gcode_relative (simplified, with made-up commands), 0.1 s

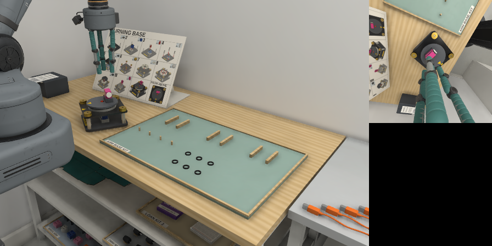R 497 271 998, 1 -1 -100, -45 -89 0, 35. Camera -171 -648 1319, 69 58 -43, 64 -77 1

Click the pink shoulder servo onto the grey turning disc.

G91 G1 X0.0 Y-0.1 Z0.4
